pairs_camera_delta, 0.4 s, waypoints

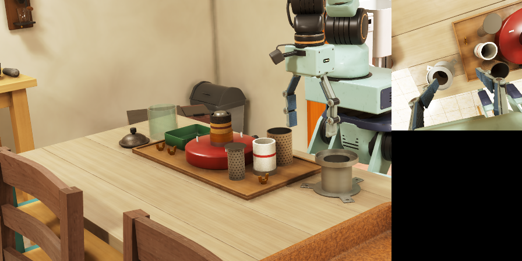R 258 -11 1399, 7 96 28, -60 -19 78, 107. Base. Camera 547, -7 -96 -29

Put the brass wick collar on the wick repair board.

position x=-117 y=-46 z=+99 rotation rx=+0.3 ry=+0.0 rz=+0.0 grip=-33 | base forward=+0 left=+0 turn_left=+0.0
